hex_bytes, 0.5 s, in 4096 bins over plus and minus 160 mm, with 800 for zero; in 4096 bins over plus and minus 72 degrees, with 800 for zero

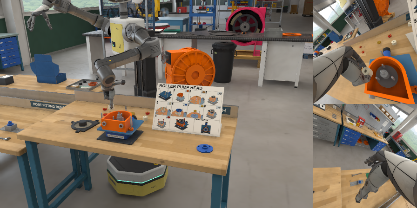R -739 172 1859, 0 100 0, -84 0 -54, 104, tips 9 -10 133, 25 112 135, 7 113 135, -11 113 131. L -274 581 1538, -1 100 1, 19 1 -98, 14, tips 15 -31 134, 16 -73 135, 7 -49 68, -11 -47 60. Base. Camera 1638, -1 35 93, 100 2 0

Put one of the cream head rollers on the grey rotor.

8018068038008008000008008008008008008008008008008008008008298349587FF7FA826FF2800800800800800800800800800800800800800800800
